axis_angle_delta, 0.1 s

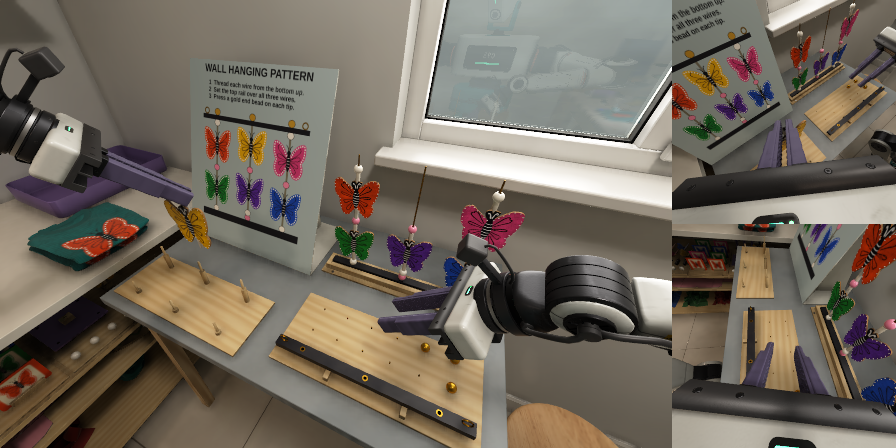R 446 1 852, 27 63 -73, 92 -39 0, 38. L 464 372 1016, 54 -45 -71, -64 -77 0, 8. Base. Camera 154 23 1252, 77 21 -60, 26 -96 0

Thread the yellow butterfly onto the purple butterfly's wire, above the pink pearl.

right position: -3.2 0.7 -2.5; rotation: 0.11 -0.06 0.99 5.5
left position: 1.8 -4.0 2.8; rotation: -0.52 -0.85 0.07 0.3; gripper: 0.0
base: 0.0 0.0 0.0
